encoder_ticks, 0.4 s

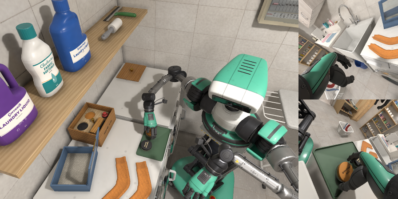R joints 130 118 -120 137 100 -66 -48, 338 -305 30, 12 -5 -99, 43 90 1, 80, tips 15 -1 125, 23 94 125, 6 94 125, -9 40 66, -21 39 60. L joints 117 55 -79 124 71 -89 68, 491 135 223, 10 -1 -100, -100 -1 -10, 29, tips 15 -25 125, 23 -69 125, 6 -69 125, -10 -40 67, -21 -39 59. Torso joints 194. Base. Camera 819 273 1043, -45 -56 -70, -78 63 0
3522,3389,688,3610,3185,1302,1502,80,15,-1,125,23,94,125,6,94,125,-9,40,66,-21,39,60,3375,2670,1148,3454,2858,1033,2824,29,15,-25,125,23,-69,125,6,-69,125,-10,-40,67,-21,-39,59,194,0,0,2048

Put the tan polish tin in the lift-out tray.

3519,3390,684,3610,3181,1308,1499,79,15,1,125,23,91,125,6,92,125,-10,40,65,-21,39,60,3375,2670,1147,3454,2858,1033,2824,29,15,-24,125,23,-69,125,6,-69,125,-10,-40,66,-21,-39,59,194,0,0,2048
